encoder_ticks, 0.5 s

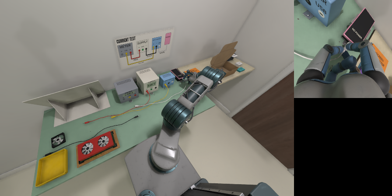R joints 48 28 62 64 -51 35 53, 510 -557 52, 64 6 -77, 0 -100 -9, 0, tips 0 -10 158, 25 0 156, 0 8 156, 23 0 98. Torso joints 591. Base. Head -28 51. Camera 7 128 737, 55 -29 -78, -46 -89 0
2592,2369,2750,2778,1473,2441,2650,0,0,-10,158,25,0,156,0,8,156,23,0,98,591,0,0,2048,1734,2633

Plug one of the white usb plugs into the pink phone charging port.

2599,2349,2772,2747,1476,2442,2665,0,0,-13,159,22,0,157,0,7,155,23,0,98,591,0,0,2048,1735,2633
